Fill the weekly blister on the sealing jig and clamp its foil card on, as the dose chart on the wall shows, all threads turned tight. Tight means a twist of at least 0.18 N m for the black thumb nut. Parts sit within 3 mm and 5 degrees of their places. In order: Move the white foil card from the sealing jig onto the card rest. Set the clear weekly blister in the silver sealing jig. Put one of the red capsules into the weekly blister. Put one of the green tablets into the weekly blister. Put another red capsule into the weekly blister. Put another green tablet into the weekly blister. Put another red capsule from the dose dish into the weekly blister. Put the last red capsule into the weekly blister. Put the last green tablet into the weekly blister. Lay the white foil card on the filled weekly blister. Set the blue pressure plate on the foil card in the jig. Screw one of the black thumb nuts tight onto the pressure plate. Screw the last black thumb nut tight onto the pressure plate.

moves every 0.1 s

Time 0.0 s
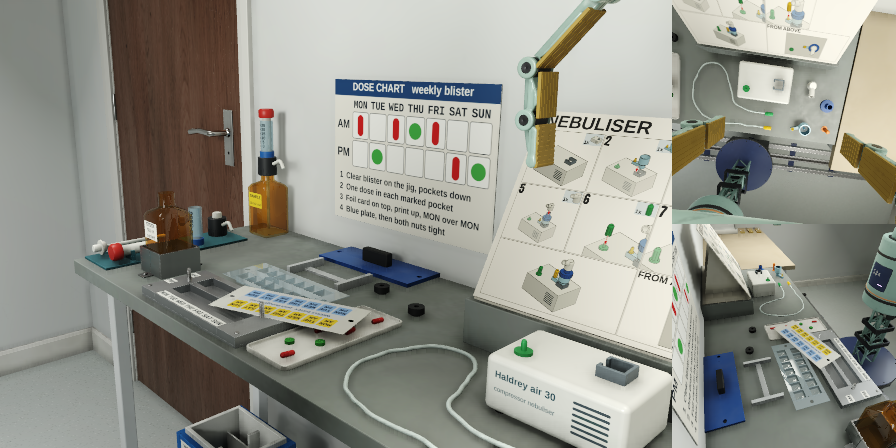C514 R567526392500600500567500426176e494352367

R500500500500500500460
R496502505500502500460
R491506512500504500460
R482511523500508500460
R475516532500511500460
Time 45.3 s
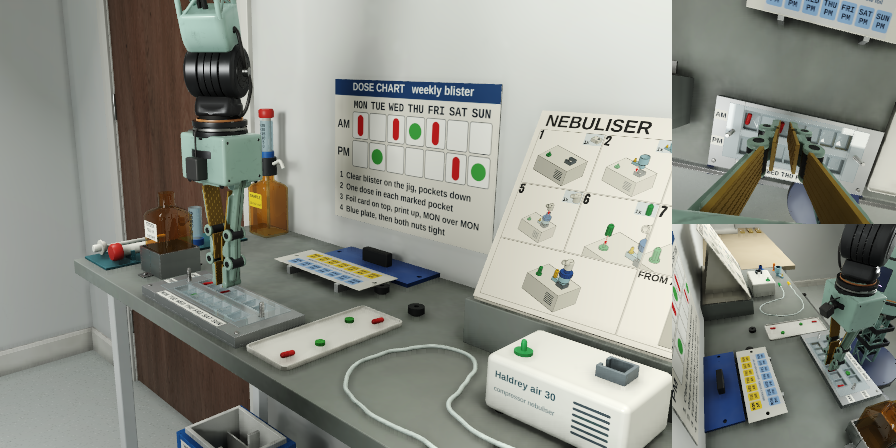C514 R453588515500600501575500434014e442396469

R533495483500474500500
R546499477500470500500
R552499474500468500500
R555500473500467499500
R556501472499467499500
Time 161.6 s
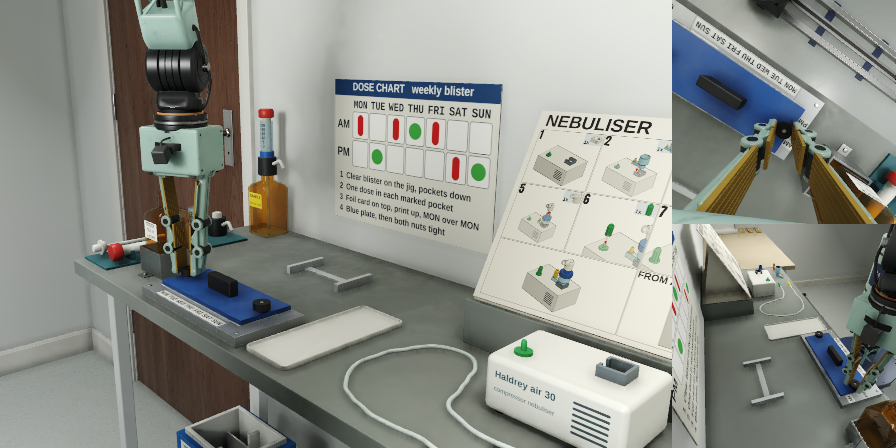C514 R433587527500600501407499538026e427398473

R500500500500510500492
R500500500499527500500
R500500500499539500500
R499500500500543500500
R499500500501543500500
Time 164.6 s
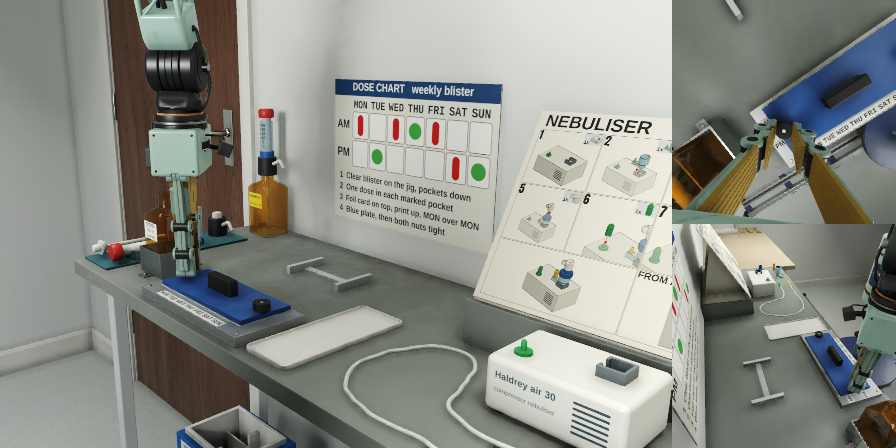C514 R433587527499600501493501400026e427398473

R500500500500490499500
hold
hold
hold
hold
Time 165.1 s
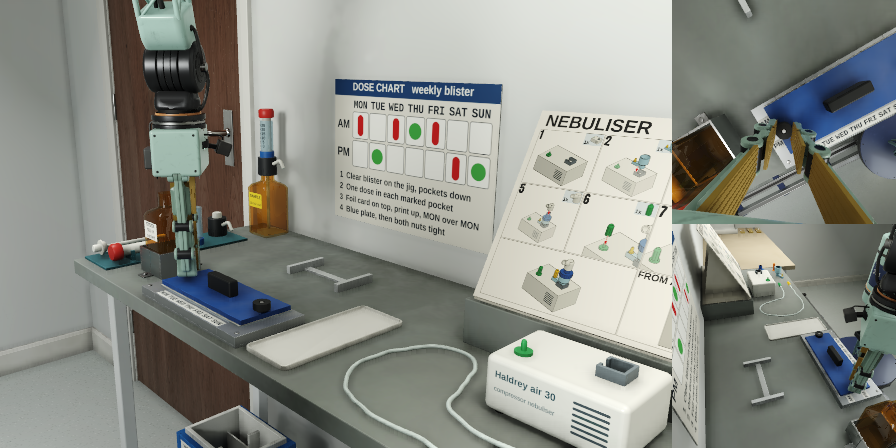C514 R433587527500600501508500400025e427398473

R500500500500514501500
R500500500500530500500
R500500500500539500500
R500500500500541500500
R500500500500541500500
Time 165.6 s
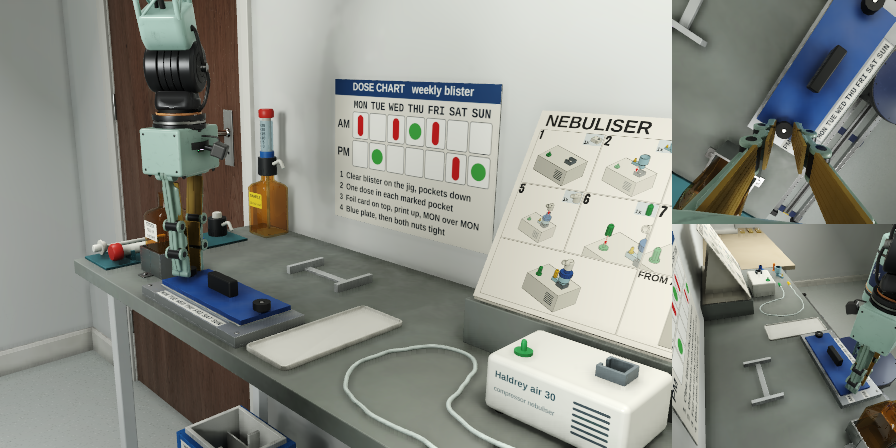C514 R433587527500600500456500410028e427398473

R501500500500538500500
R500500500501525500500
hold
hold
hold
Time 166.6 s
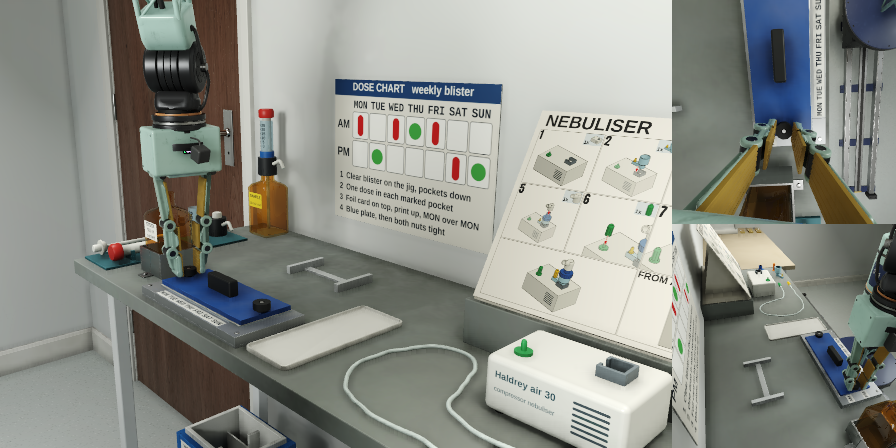C514 R433587527500600501413501451027e427398473

hold
hold
R500500500500502500517
hold
hold
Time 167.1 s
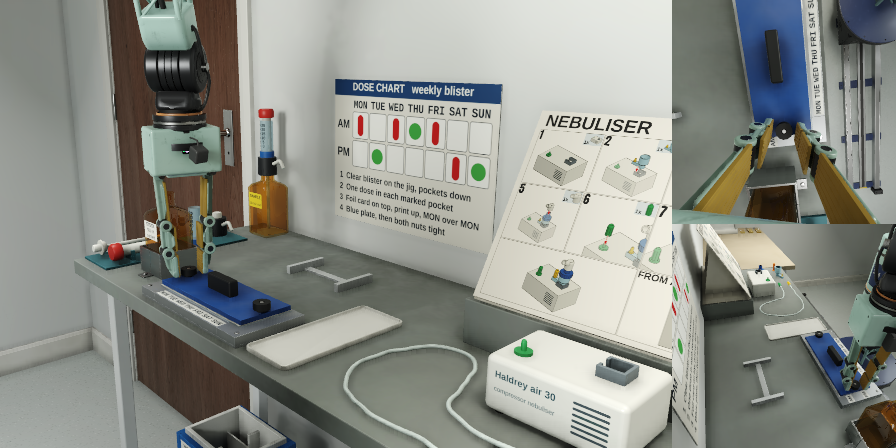C514 R433587527500600500411500454044e427398473

hold
R500499500
R500491500
R499481499
R497469497
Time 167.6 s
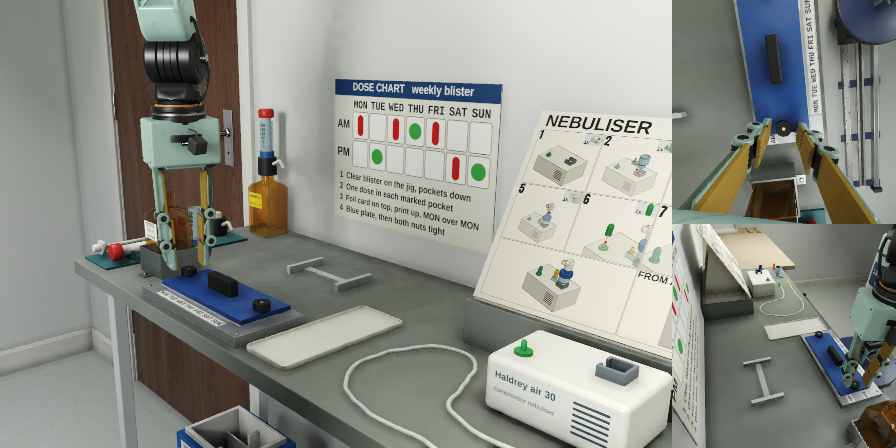C514 R433582527500600501411501454044e427395471

R494461495500500500540
R486457487499500500540
R478456481499500500540
R475460478499500500535
R478465479
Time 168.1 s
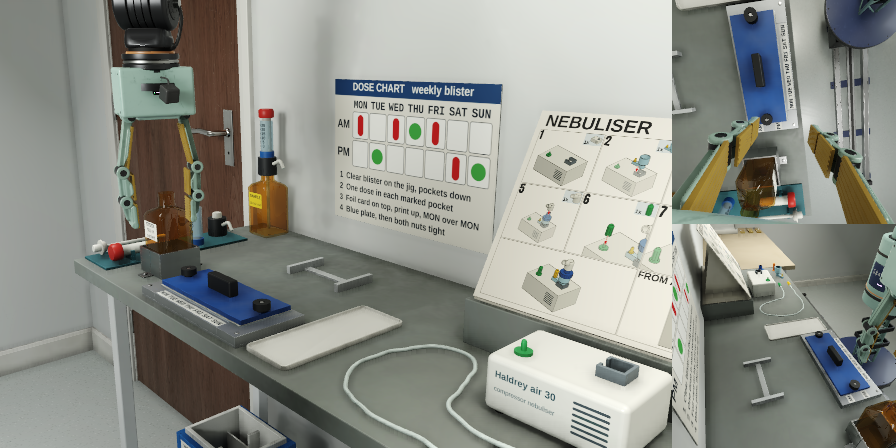C514 R424561519501600502411502454090e420378457

R484475485
R490484490
R495493496
hold
hold
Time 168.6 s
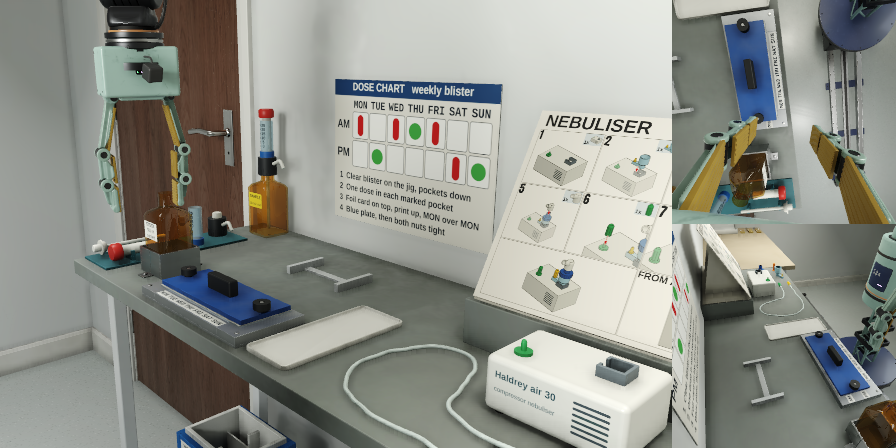C514 R420555515501600501411501454090e417371451

R500501500
hold
hold
R500500500
hold
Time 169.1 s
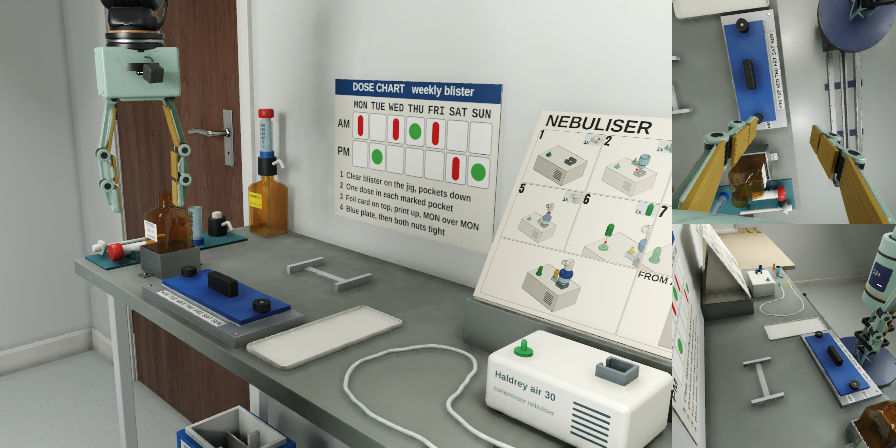C514 R420555515500600500411500454090e417371451

hold
hold
hold
hold
hold
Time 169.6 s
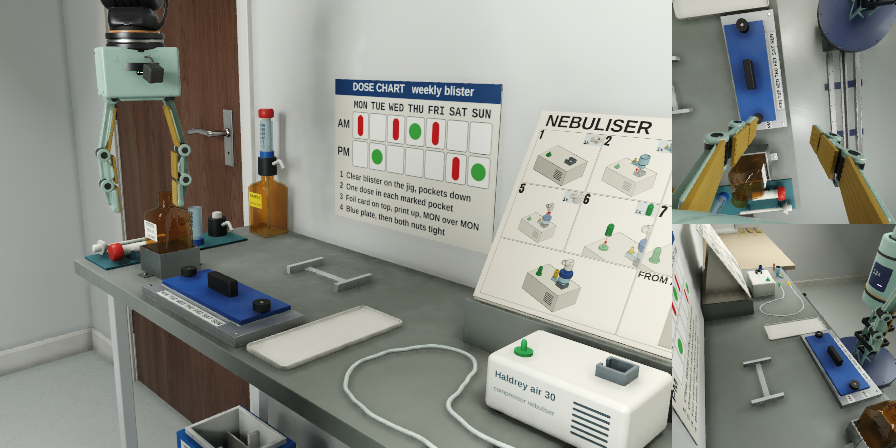C514 R420555515500600500411500454090e417371451

done
